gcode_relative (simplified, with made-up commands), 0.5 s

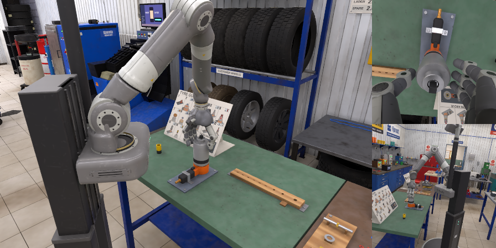R 387 314 164, -1 0 -100, -69 72 1, 82, tips 0 -54 176, 30 51 178, 0 52 178, -30 52 178. Base. Camera 229 -784 752, 8 91 -40, 100 -9 -2

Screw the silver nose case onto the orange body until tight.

G91 G1 X-0.3 Y-1.4 Z-0.4 A0.0 B0.0 C48.4 S74.1
M100 (thumb) 0.0 5.1 -0.5
M100 (index) 0.0 -5.3 0.0
M100 (middle) 0.0 -5.2 0.0
M100 (ring) 0.0 -5.3 0.0
